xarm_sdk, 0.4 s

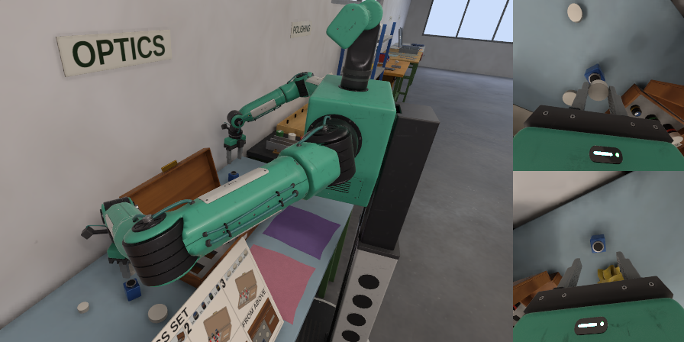R 553 -390 130, 1 0 -100, -34 -94 -1, 68. L 579 372 107, 1 -1 -100, 28 -96 1, 37. Base. Camera 46 898 829, 25 -84 -48, -95 -32 6
right.set_servo_cartesian([552.8, -390.3, 130.3, -179.7, -0.3, -19.7])
right.set_gripper_position(524)
left.set_servo_cartesian([579.0, 372.2, 106.9, 179.5, -0.2, 16.3])
left.set_gripper_position(284)
base.move(0.0, 0.0, 0.0)

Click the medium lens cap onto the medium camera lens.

right.set_servo_cartesian([553.1, -390.3, 130.2, -179.6, -0.3, -19.7])
left.set_servo_cartesian([540.2, 312.6, 111.8, 179.7, 0.2, 12.8])
left.set_gripper_position(209)
base.move(0.0, -0.1, 0.0)
